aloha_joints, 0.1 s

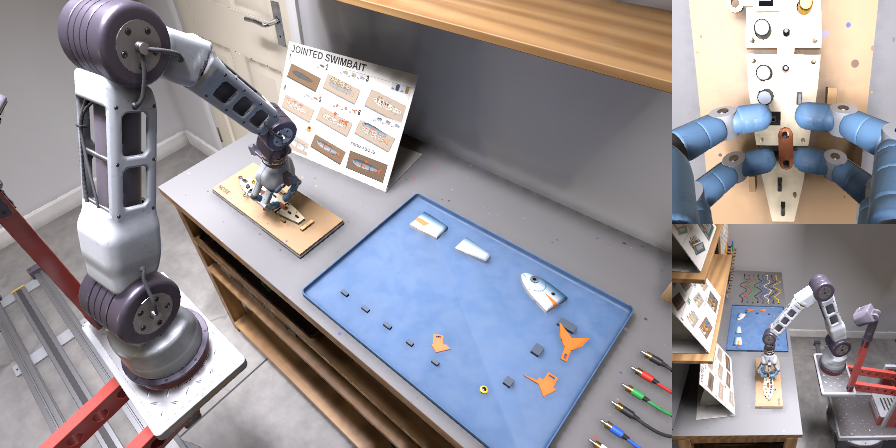R joints -10 19 126 24 35 -11, 726 135 40, -1 23 -97, 100 3 -1, 15, tips 18 -15 131, 18 15 131, -18 14 131, -18 -14 131. Torso joints 303. Base. Camera 290 -616 806, 44 54 -72, 70 -71 -9
[-0.182, 0.334, 2.204, 0.412, 0.613, -0.184, 0.12, 0.018, -0.015, 0.131, 0.018, 0.015, 0.131, -0.018, 0.014, 0.131, -0.018, -0.014, 0.131, 0.303, 0.000, 0.000, 0.000]

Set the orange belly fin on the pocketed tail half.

[-0.182, 0.298, 2.189, 0.386, 0.659, -0.152, 0.12, 0.018, -0.015, 0.131, 0.018, 0.015, 0.131, -0.018, 0.014, 0.131, -0.018, -0.014, 0.131, 0.303, 0.000, 0.000, 0.000]
